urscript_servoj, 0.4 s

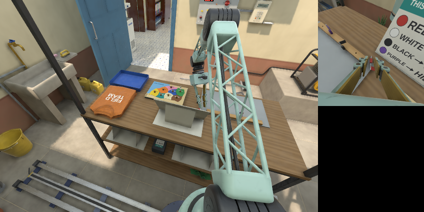R joints 23 65 75 -14 79 -13, 683 -367 70, -64 3 -77, 5 100 -1, 26. Torso joints 224. Base. Camera 57 186 826, 67 -21 -71, -30 -95 0
servoj([0.4078, 1.1324, 1.3003, -0.2366, 1.3787, -0.2290])
rq_move(218)
set_torso([0.224])
set_base([0.000, 0.000, 0.0000])

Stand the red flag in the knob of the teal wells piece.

servoj([0.4015, 1.1427, 1.3556, -0.2644, 1.3099, -0.2380])
rq_move(228)
set_base([0.000, 0.000, 0.0001])
